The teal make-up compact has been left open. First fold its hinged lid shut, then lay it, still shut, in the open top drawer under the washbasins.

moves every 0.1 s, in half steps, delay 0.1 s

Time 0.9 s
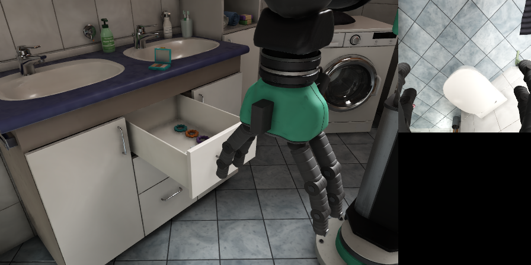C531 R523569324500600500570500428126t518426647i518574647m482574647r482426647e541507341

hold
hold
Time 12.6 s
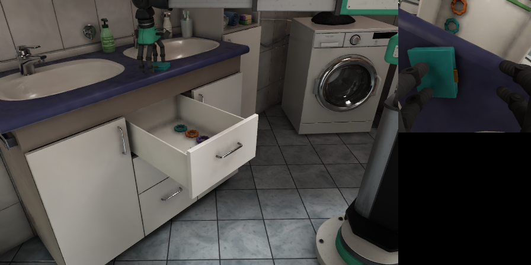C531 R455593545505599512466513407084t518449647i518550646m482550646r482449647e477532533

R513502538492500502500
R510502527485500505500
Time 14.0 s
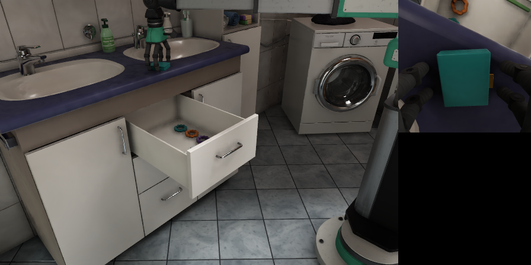C531 R458596553500600500466500406084t518449647i518550646m482550646r482449647e482535546

hold
Rt500505500i500495500m500495500r500505500
hold
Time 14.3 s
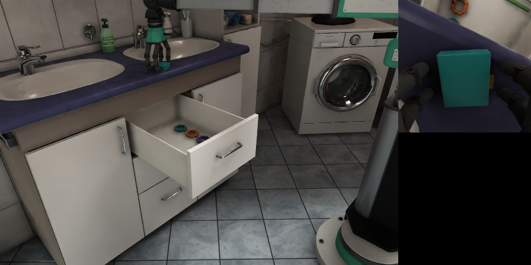C531 R458596553500600500466500406083t518450647i518549646m482549646r482450647e482535546

Ri500495500m500495500r500505500
Rt500502500i500495500m500495500r500505500
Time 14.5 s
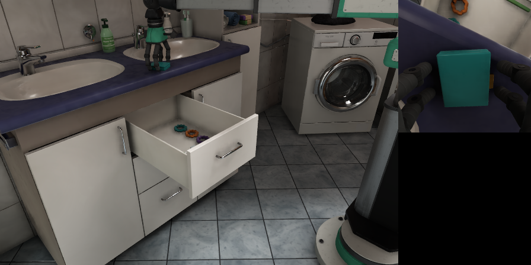C531 R458596553500600500466500406076t518454647i518546646m482546646r482453647e482535546

Ri500495500m500495500r500505500
Rt500502500i500495500m500495500r500505500
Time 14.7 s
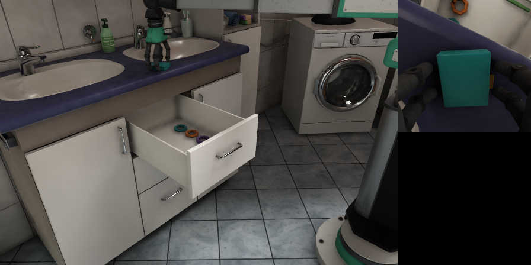C531 R458596553500600500466500406073t518454647i518544646m482544646r482455647e482535546

Rt500503500i500495500m500495500r500505500
Rt500504500i500495500m500495500r500505500
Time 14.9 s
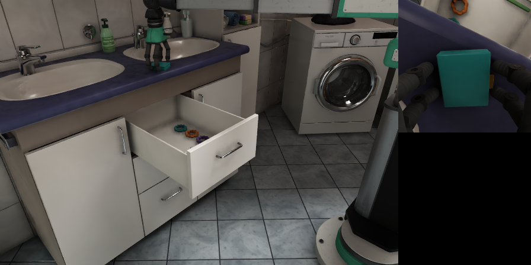C531 R458596553500600500466500406068t518456647i518540646m482540646r482459647e482535546

Rt500504500i500495500m500495500r500505500
Rt500505500i500495500m500495500r500505500
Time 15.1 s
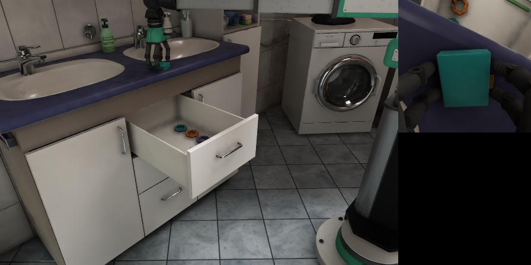C531 R458596553500600500466500406063t518458647i518537646m482538646r482462647e482535546

Rt500505500i500495500m500495500r500505500
Rt500505500i500495500m500500501r500501500
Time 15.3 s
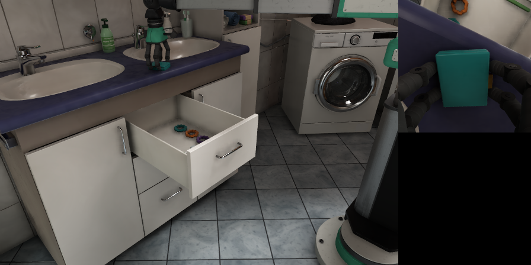C531 R458596553500600500466500406058t518462647i518535647m482536647r482463647e482535546

Rt500501500i500499500m500499500
Rt500504499i500494499m500493499r500507499
Rt500507498i500489498m500487497r500512498
Rt500510498i500485497m500484497r500516497
Rm500485497
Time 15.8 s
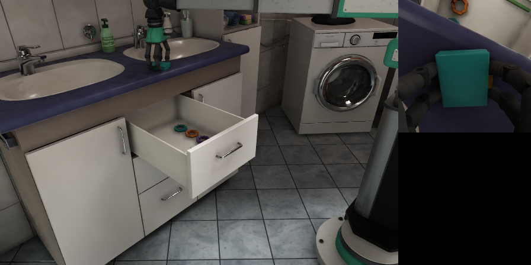C531 R458596553500600500466500406055t518463646i518534646m482535646r482464646e482535546

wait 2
R500496500
R500482500e500482500
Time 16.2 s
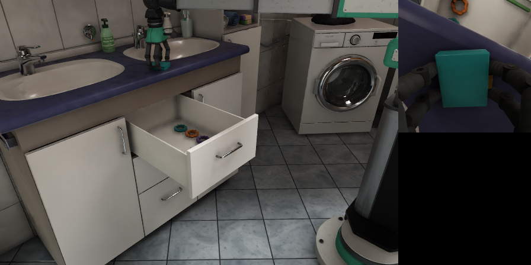C531 R458596553500600500466500406055t518463646i518534646m482535646r482464646e482534546

R500466500e500466500
R500458500e500460500
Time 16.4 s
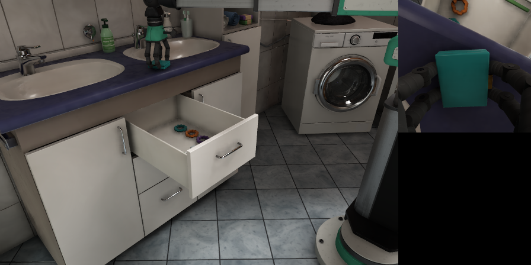C531 R458592553500600500466500406055t518463646i518534646m482535646r482464646e482531546

R500464500e500464500
R500478500e501480498
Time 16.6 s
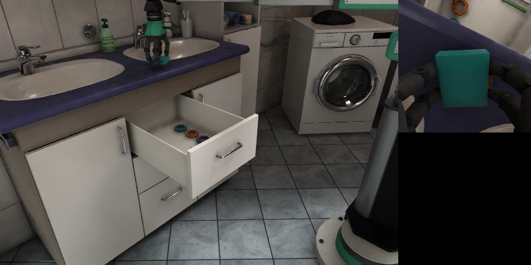C531 R458588553500600500466500406055t518463646i518534646m482535646r482464646e482527546

hold
hold
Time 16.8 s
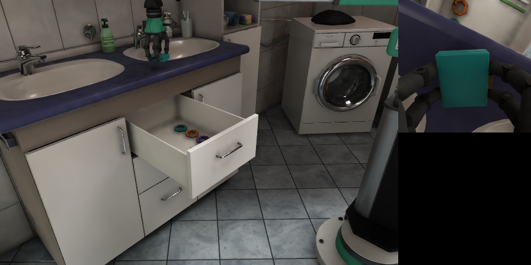C531 R458587553500600500466500406055t518463646i518534646m482535646r482464646e482526546

R502502497500502500500
R507500481500508500500
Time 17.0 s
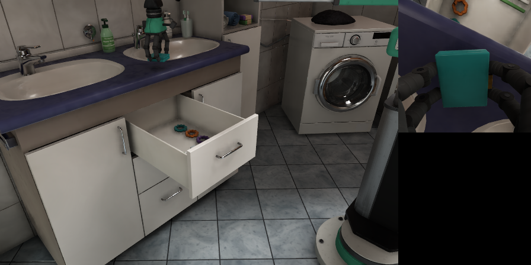C531 R458587553500600500466500406055t518463646i518534646m482535646r482464646e482526546

R512500459500514500500
R520500433500524500500
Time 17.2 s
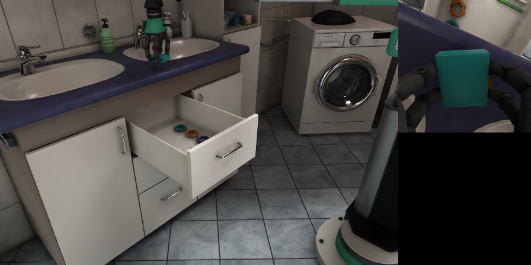C531 R459587549500600500461500408055t518463646i518534646m482535646r482464646e483526542

R525500417500530500500
R527500409500532500500
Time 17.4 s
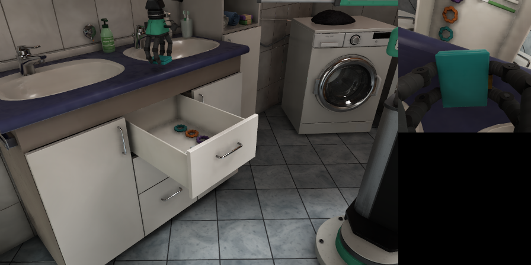C531 R462587540500600500451500413055t518463646i518534646m482535646r482464646e486526534

R527500409500534500500
R523500421500530500500
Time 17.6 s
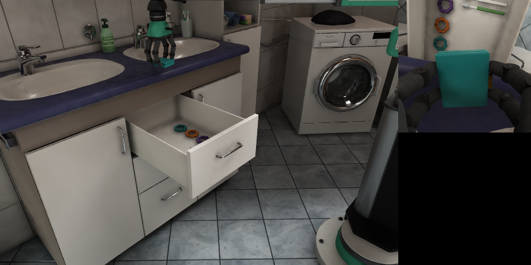C531 R465587530500600500440500420055t518463646i518534646m482535646r482464646e489526525

R519500435500524500500
R514500452500518500500
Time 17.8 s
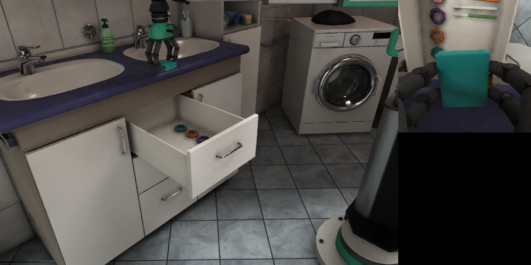C531 R467587522500600500432500426055t518463646i518534646m482535646r482464646e492526518

R510500467500512500500
R504500481
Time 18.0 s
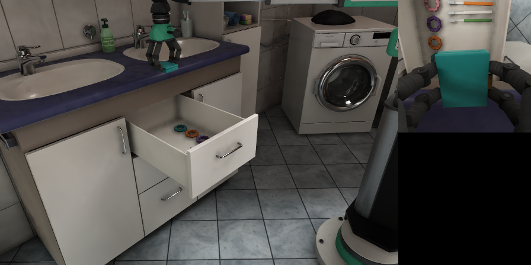C531 R469587519500600500429500430055t518463646i518534646m482535646r482464646e493526514

hold
hold
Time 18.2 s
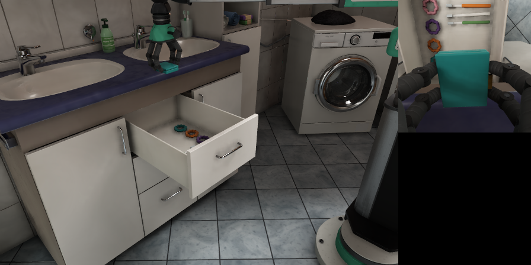C531 R469587518500600500429500430055t518463646i518534646m482535646r482464646e493526513

hold
hold
R500504500
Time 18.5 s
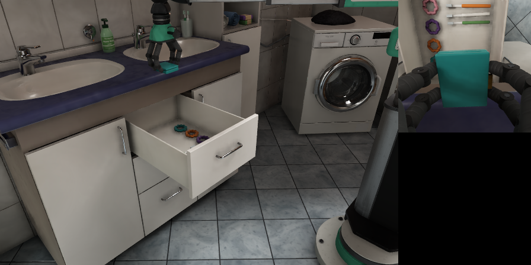C531 R469587518500600500429500430055t518463646i518534646m482535646r482464646e493526514

R500512500e500512500
R500520500e500520500
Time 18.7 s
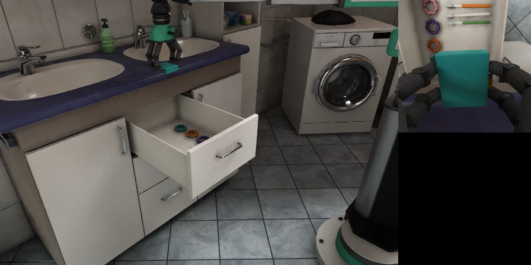C531 R469588518500600500429500430055t518463646i518534646m482535646r482464646e493526514

R500526500e500526500
R500532500e500532500
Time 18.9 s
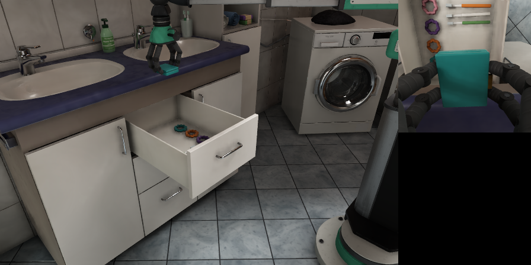C531 R469590518500600500429500430055t518463646i518534646m482535646r482464646e493530514

R500540500e500538500
R500546500e500542500
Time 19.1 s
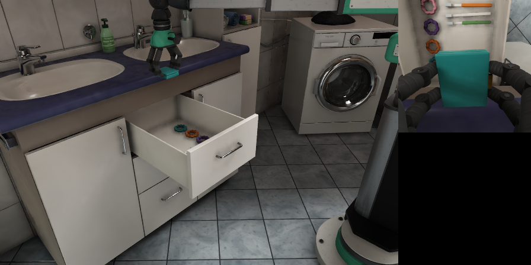C531 R469594518500600500429500430055t518463646i518534646m482535646r482464646e493534514

R500552500e500544500
R500556500e500544500
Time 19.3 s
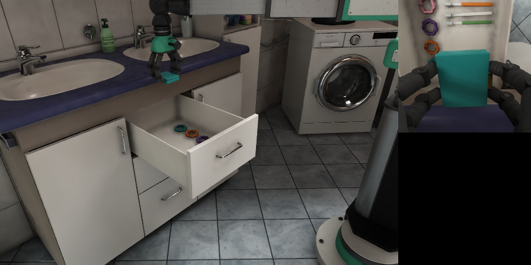C531 R469599518500600500429500430055t518463646i518534646m482535646r482464646e493539514

R500556500e500544500
R500556500e500544500
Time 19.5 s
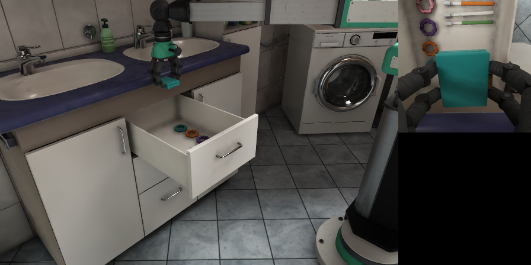C531 R469604518500600500429500430055t518463646i518534646m482535646r482464646e493544514

R500558500e500544500
R500556500e500544500
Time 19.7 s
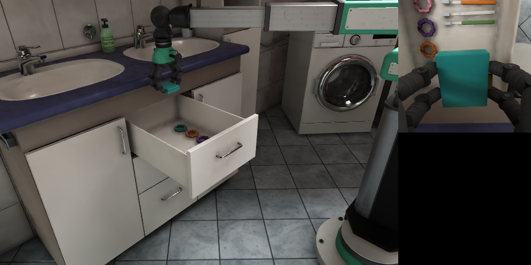C531 R469609518500600500429500430055t518463646i518534646m482535646r482464646e493549514

R500556500e500544500
R500556500e500544500
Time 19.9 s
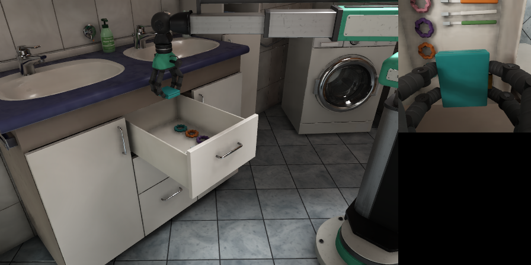C531 R469614518500600500429500430055t518463646i518534646m482535646r482464646e493554514

R500556500e500544500
R500556500e500544500
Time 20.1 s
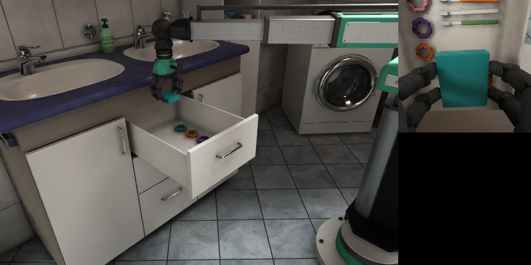C531 R469619518500600500429500430055t518463646i518534646m482535646r482464646e493559514

R500556500e502544501
R500556500e502544501
